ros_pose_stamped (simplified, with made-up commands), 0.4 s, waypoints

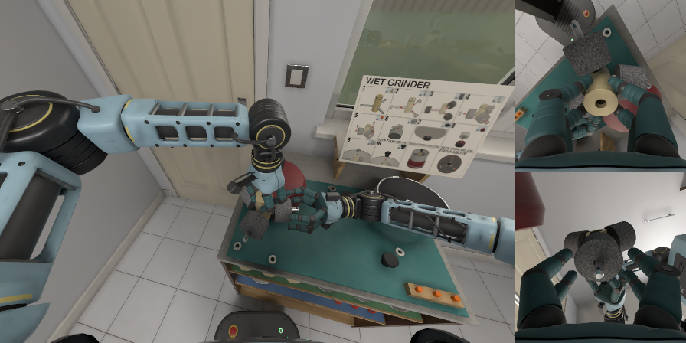R 386 -98 1020, 0 100 -3, -98 0 18, 74, tips 18 -45 131, 19 45 131, -19 44 131, -19 -44 131. L 386 -23 1066, 0 0 -100, 81 59 0, 18, tips 19 18 130, 19 -17 130, -19 -16 130, -19 16 130. Base. Camera 136 -2 1442, 68 -1 -73, -1 -100 0
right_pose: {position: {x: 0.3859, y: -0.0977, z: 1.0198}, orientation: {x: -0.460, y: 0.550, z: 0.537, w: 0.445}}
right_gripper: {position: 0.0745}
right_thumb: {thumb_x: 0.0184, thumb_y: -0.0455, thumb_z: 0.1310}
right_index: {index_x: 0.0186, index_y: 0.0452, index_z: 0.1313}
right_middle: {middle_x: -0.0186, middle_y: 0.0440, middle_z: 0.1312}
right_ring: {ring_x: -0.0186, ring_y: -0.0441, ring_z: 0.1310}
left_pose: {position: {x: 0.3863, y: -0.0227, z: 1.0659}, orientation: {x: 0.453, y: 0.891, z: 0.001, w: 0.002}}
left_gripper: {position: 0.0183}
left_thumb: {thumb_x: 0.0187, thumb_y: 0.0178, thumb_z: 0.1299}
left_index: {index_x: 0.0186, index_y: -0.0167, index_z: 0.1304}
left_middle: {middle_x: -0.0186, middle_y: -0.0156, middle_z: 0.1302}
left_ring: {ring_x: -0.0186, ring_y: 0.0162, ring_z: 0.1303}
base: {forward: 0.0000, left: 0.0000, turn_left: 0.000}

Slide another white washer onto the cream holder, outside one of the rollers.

right_pose: {position: {x: 0.3728, y: -0.1492, z: 1.0076}, orientation: {x: -0.547, y: 0.557, z: 0.462, w: 0.420}}
right_gripper: {position: 0.0545}
right_thumb: {thumb_x: 0.0184, thumb_y: -0.0327, thumb_z: 0.1309}
right_index: {index_x: 0.0186, index_y: 0.0338, index_z: 0.1313}
right_middle: {middle_x: -0.0186, middle_y: 0.0330, middle_z: 0.1312}
right_ring: {ring_x: -0.0186, ring_y: -0.0327, ring_z: 0.1310}
left_pose: {position: {x: 0.3857, y: 0.0132, z: 1.0773}, orientation: {x: 0.453, y: 0.891, z: 0.001, w: 0.003}}
left_gripper: {position: 0.0031}
left_thumb: {thumb_x: 0.0167, thumb_y: -0.0072, thumb_z: 0.1174}
left_index: {index_x: 0.0266, index_y: 0.0223, index_z: 0.1043}
left_middle: {middle_x: -0.0106, middle_y: 0.0215, middle_z: 0.1051}
left_ring: {ring_x: -0.0106, ring_y: -0.0208, ring_z: 0.1062}
base: {forward: -0.0001, left: -0.0001, turn_left: 0.000}
